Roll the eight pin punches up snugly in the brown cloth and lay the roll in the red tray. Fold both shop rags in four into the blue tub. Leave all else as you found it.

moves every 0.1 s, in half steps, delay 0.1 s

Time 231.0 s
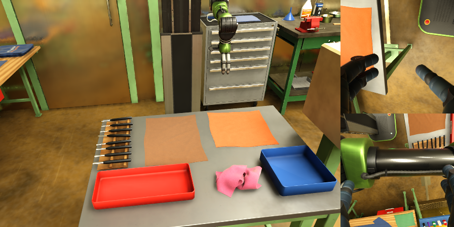C533 R452485544500600500498500400126t500425646i512574647m488574647e447507490 L568640559499595468502532595055t500537646i512464647m488464647e569568646

hold
R502496504502502500500
R506494503504504502500
R512490501510508501500
R518486500516512503500
R524480500522514504500
R528476500529518508500
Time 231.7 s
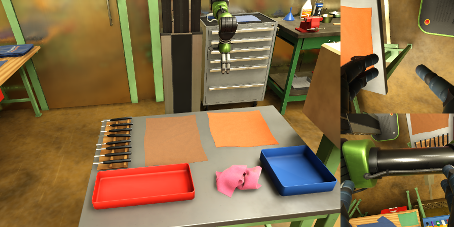C533 R453484544499600505494505400126t500425646i512574647m488574647e449508490 L568640559499595468502532595055t500537646i512464647m488464647e569568646

R532470501539518511500
R533468505549516514500
R523470512557508513500
R508476517559498509500
R490482523558488503500
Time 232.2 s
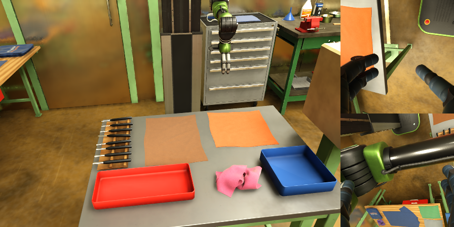C533 R459479545494595532483531406126t500425646i512574647m488574647e459515491 L568640559499595468502532595055t500537646i512464647m488464647e569568646

R472486527558482497500
R458488528560476493500
R448486527563474490500
R440482525567472488500
R435478520573472486500
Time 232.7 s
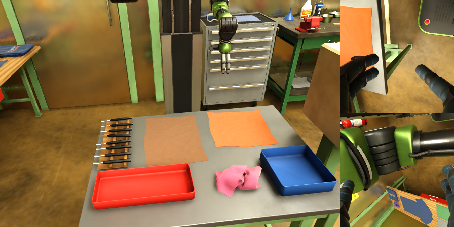C533 R454475550489574566493566425126t500425646i512574647m488574647e459531495 L568640559499595468502532595055t500537646i512464647m488464647e569568646

R431472512577474485500
R428468502581474487500
R425464490583476487500
R424464479587476488500
R425464464591478490500
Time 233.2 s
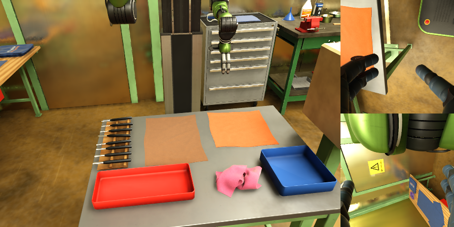C533 R440469552480533592512594469126t500425646i512574647m488574647e454552506 L568640559499595468502532595055t500537646i512464647m488464647e569568646

R426468452594478492500
R430474438596478494500
R435484425596478496500
R442496413598478499500
R452510406597478504500
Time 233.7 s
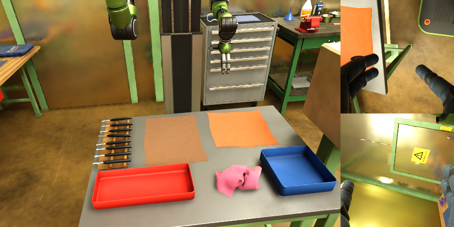C533 R425461542466474591518593533126t500425646i512574647m488574647e450573526 L568640559499595468502532595055t500537646i512464647m488464647e569568646

R463524401595476508500
R477540398593474512500
R491556400590470514500
R506572407586468517500
R523586416582464519500
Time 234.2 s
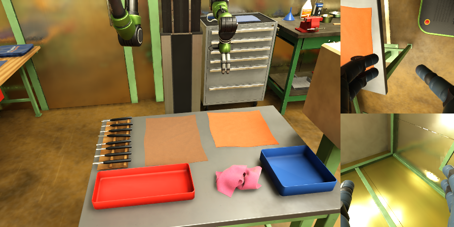C533 R417465520458424549504553585126t500425646i512574647m488574647e451589554 L568640559499595468502532595055t500537646i512464647m488464647e569568646

R541598422578460525500
R560602425573456532500
R574604429566454538500
R585604438558454543500
R596614447552454548500
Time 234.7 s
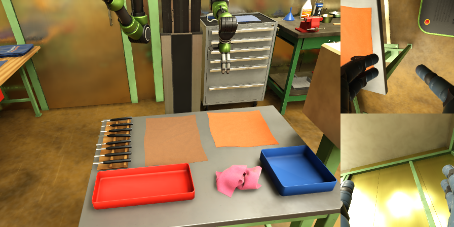C533 R425483502468406492474500597126t500425646i512574647m488574647e458594584 L568640559499595468502532595055t500537646i512464647m488464647e569568646

R609654440561460555500
R616708428574472564500
R611750420584486567500
R598770427586496567500
R582778447586500565500
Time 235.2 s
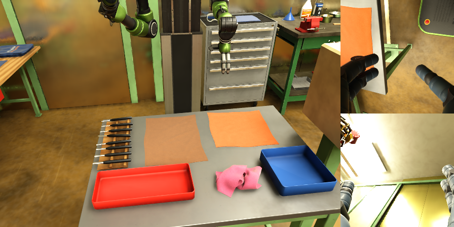C533 R447516488509416447462448577126t500425646i512574647m488574647e466591602 L568640559499595468502532595055t500537646i512464647m488464647e569568646

R570780474584500563500
R558780503584498561500
R549776530581494559500
R539768557579492557500
R529756578579488553500
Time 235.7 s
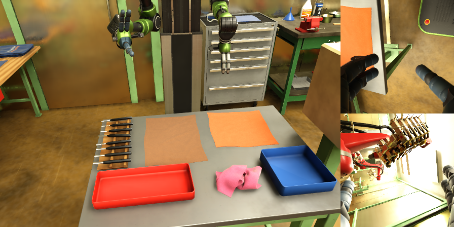C533 R462572482536467413495406533126t500425646i512574647m488574647e470587617 L568640559499595468502533595055t500537646i512464647m488464647e569568646

R516742591579488549500
R498726591582490541500
R479704578583498533500
R459670556580508523500
R446632531572516516500
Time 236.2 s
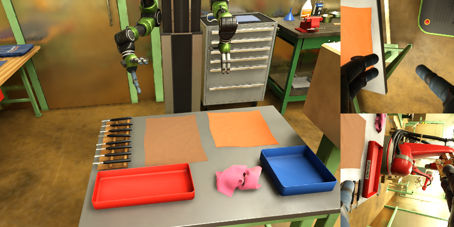C533 R465622498543528415525405481126t500425646i512574647m488574647e471583625 L568640559499595467502533595055t500537646i512464647m488464647e569568646

R439596511563524511500
R438572501555528507500
R438554497549528508500
R442542499543528508500
R444532501539526509500
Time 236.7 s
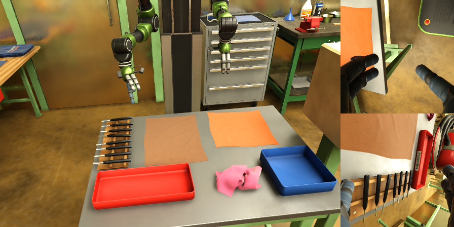C533 R453644503529565430526424440126t500425646i512574647m488574647e467588614 L568640559499595467502533595055t500537646i512464647m488464647e569568646

R450524502535526507500
R454518502531522507500
R462512503527520508500
R468508503521516506500
R474506502517514507500
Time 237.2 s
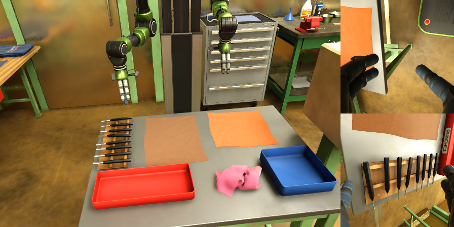C533 R443649504514582444518442420126t500425646i512574647m488574647e464591603 L568640559499595467502533595055t500537646i512464647m488464647e569568646

R480504504512510505500
R488502503508508503500
R494500503
hold
hold
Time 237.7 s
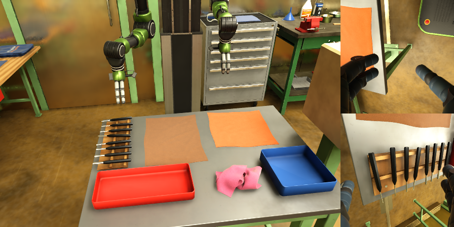C533 R439650504508586450513450415126t500425646i512574647m488574647e463592599 L568640559499595467502533595055t500537646i512464647m488464647e569568646

hold
R500500500502500500500t500501500i500499500m500499500
Rt500508503i500494502m500494502
R500502498504500502500t500503500i500497500m500497500
R500504500504500502500t500503501i500498501m500498501
R500506500506500501500t500514503i500490503m500490503
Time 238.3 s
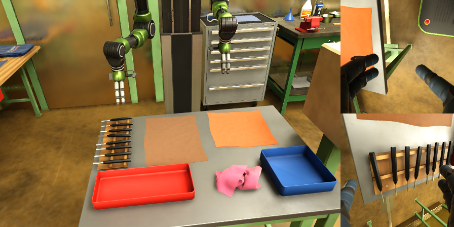C533 R439650504507587452513451414123t500430647i512570648m488570648e463592599 L568640559499595467502533595055t500537646i512464647m488464647e569568646

R500506500t500502499i500497499m500497499
R498508500504498500500i500495498m500495498
R498508500504498500500t500500497
R498510500504500500500t500501499i500498499m500498499
R500510500506500501500t500503500i500496500m500496500
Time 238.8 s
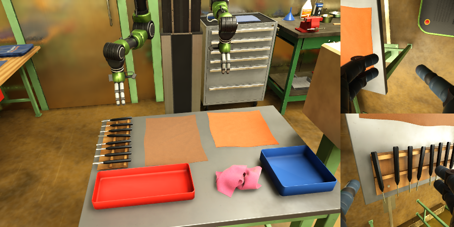C533 R439652504507589454514454412110t500435646i512563647m488563647e462593597 L568640559499595467502533595055t500537646i512464647m488464647e569568646

R500512500t500504500i500495500m500495500
R498512500504500502500t500508500
R498512502504500502500t500504500i500496500m500496500
R498514502504500502500t500503500i500495500m500495500
R498514502506500499500t500504500
